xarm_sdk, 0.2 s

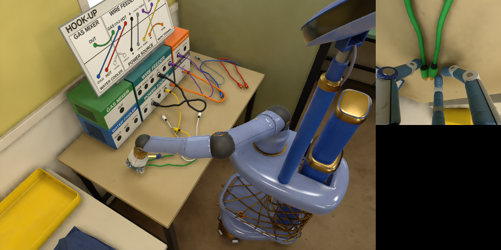R 568 392 819, 37 5 -93, -19 98 -2, 31, tips 0 -44 147, 11 8 144, -11 7 147. Base. Camera -36 810 1911, 36 -53 -76, -85 -52 -4
arm.set_servo_cartesian([568.4, 392.1, 819.5, -178.7, 22.2, -168.4])
arm.set_gripper_position(186)
arm.move_thumb(0.0, -44.4, 147.0)
arm.move_index(11.4, 7.5, 143.6)
arm.move_middle(-10.8, 6.6, 147.1)
base.move(0.0, 0.0, 0.0)

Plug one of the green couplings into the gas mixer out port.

arm.set_servo_cartesian([569.2, 391.8, 833.2, -179.1, 23.1, -167.1])
arm.set_gripper_position(182)
arm.move_thumb(0.0, -44.1, 146.8)
arm.move_index(11.2, 7.5, 143.7)
arm.move_middle(-10.2, 6.4, 147.0)
base.move(0.2, 0.0, 0.0)
